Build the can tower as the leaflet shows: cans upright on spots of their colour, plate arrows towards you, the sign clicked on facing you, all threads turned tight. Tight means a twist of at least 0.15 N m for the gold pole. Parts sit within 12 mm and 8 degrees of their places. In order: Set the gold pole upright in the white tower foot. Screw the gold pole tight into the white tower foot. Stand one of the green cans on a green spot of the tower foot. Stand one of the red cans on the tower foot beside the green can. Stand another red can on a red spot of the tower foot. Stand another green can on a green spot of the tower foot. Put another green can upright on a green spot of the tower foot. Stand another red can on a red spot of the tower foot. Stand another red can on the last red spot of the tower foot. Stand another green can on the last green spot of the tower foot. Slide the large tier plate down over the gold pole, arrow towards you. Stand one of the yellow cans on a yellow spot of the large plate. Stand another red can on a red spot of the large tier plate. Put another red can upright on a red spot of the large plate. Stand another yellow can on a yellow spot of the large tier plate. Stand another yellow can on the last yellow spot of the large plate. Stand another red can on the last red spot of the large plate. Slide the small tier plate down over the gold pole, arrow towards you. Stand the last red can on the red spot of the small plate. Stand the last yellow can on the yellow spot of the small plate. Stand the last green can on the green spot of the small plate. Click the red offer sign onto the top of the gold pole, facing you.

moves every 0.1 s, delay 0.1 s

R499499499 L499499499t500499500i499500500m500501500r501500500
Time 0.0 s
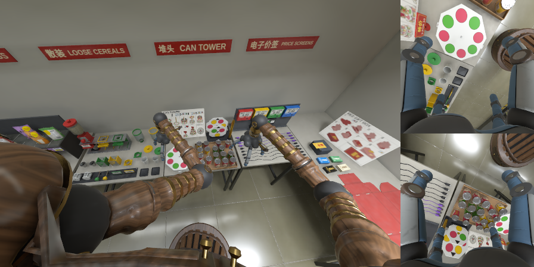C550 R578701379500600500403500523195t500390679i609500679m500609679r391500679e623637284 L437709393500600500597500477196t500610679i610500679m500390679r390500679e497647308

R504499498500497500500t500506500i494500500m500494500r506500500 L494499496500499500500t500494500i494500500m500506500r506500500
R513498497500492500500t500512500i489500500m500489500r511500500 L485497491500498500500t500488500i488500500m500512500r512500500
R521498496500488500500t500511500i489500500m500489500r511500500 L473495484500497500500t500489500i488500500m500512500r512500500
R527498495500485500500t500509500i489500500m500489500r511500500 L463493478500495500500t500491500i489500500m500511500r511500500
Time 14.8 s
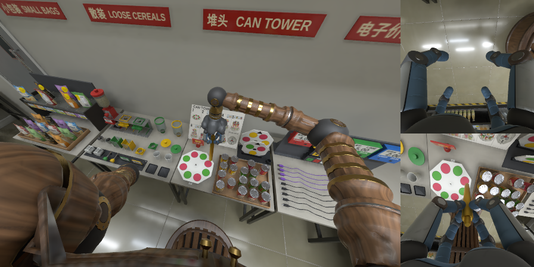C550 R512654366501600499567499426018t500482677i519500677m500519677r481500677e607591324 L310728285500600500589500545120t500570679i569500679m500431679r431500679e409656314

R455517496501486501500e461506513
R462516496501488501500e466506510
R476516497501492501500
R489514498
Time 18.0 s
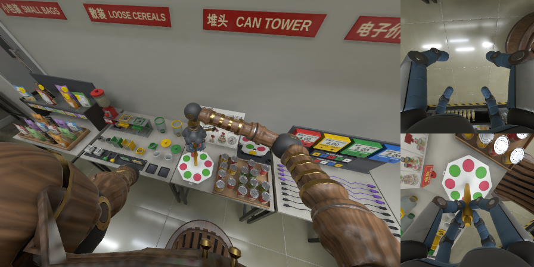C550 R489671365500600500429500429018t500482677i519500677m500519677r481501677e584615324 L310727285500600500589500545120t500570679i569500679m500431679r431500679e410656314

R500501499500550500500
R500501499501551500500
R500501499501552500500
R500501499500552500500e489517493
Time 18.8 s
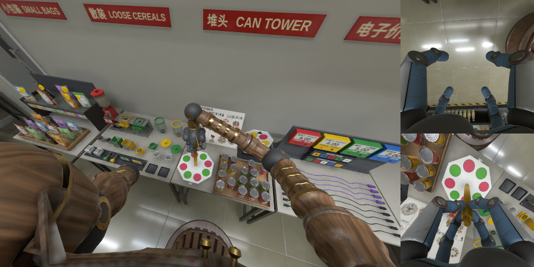C550 R489671365499600499427500568018t500481677i519500677m500519677r481500677e577631316 L310728285500600500589500545120t500570679i569500679m500431679r431500679e410656314

R500501499501552499500i464500474
R500501499501553500500
R500501499500552500500e487514491
R500501499500549500500e493505497
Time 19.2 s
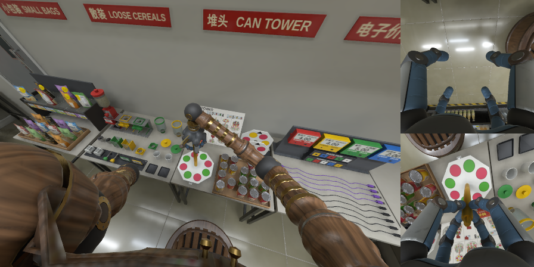C550 R489671365500600499497501600018t500482677i519500677m500519677r481500677e571638312 L310728285500600500589500545120t500570679i569500679m500431679r431500679e410656314

R500501499501548500500e498500500
R500501499501547500500e499499501
R500501499500547500500e498499501
R500501499500547500500e498499501
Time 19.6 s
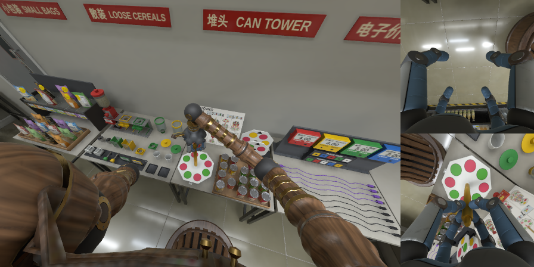C550 R489671365500600500556500583018t500482677i519500677m500519677r481500677e571638312 L310728285500600500589500545120t500570679i569500679m500431679r431500679e410656314

R500501499500547500500e498499501
R501501499500547500500e498500501
R501501499500547500500e499500501
R500501499500538500500e499499501
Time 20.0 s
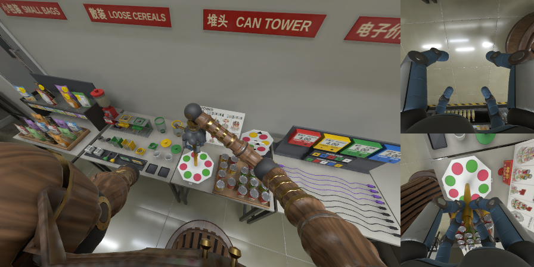C550 R489671365500600500598500518018t500482677i519500677m500519677r481500677e571638312 L310728285500600500589500545120t500570679i569500679m500431679r431500679e410656314

R500501499500519500500
R500501499500505500500
hold
hold
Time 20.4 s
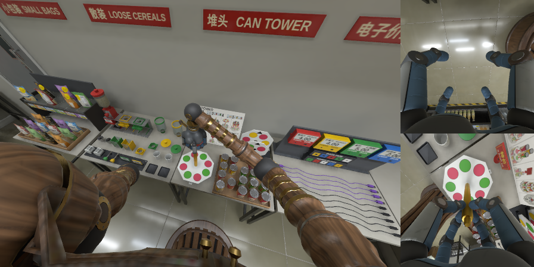C550 R489671365500600500600500501018t500482677i519500677m500519677r481500677e571639312 L310728285500600500589500545120t500570679i569500679m500431679r431500679e410656314

Rt500515491i478500487m500478487r522501487
Rt500501499i498500499m500498499r502500499
R501501499500496500500t500499500i501500500m500501500r499500500e506492506
R501502499500488500500t500499500i501500500m500501500r499500500e512485511
R501502499500472500500t500498500i501500500m500501500r499500500
R501500499500456501500t500498500i502500500m501501500r498500500e512481512
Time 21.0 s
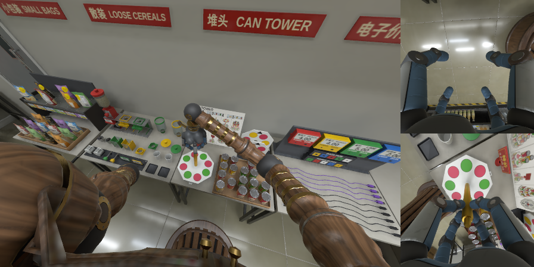C550 R489671365500600500599500515022t500480677i521501677m500522678r478500678e573635314 L310728285500600500589500545120t500570679i569500679m500431679r431500679e410656314

R501499499500450501500t500494500i506499500m501505500r495500500
R501499499500449500500t500494501i507499501m501507500r493500500e511479512
R500499498499449500500t500495501m500506501r494500501
R501498499499449500500t500497501r497500501e509478511
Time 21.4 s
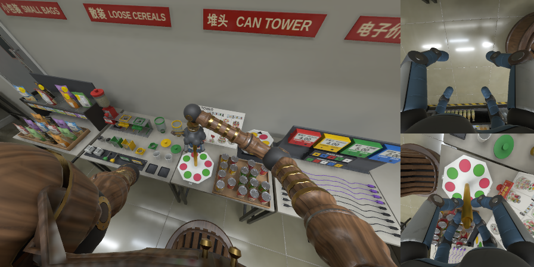C550 R489671364501600501562499579034t500474678i526500678m500527678r473500678e579627318 L310727285500600500589500545120t500570679i569500679m500431679r431500679e410656314

R501499499499449501500i502500501
R501499499500450501500
R501499499500451501500e507482508
R501498499500451500500
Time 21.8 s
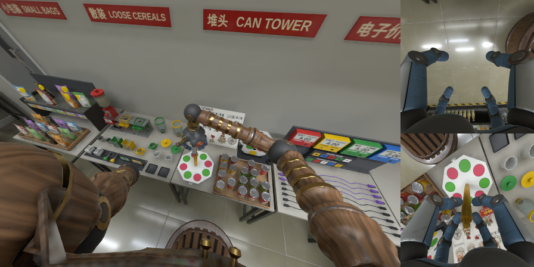C550 R489672364500600500480500598038t500471679i529500679m500529678r471500679e584617323 L310728285500600500589500545120t500570679i569500679m500431679r431500679e410656314

R501499499500451500500
R501499498499452500500e502482508
R501499498499452500500
R501499499500451500500
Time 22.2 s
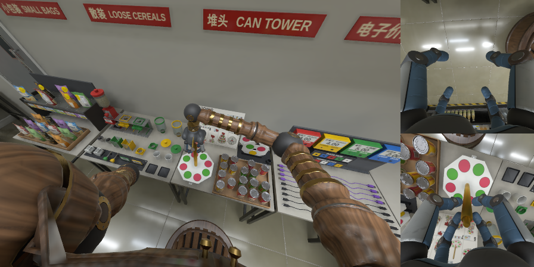C550 R489671364500600500419500559038t500471679i529500679m500529678r471500679e586610326 L310728285500600500589500545120t500570679i569500679m500431679r431500679e410656314

R501499499500451501500e502484506
R501498499500452501500
R501499498500452500500
R500499498500452500500e499484506
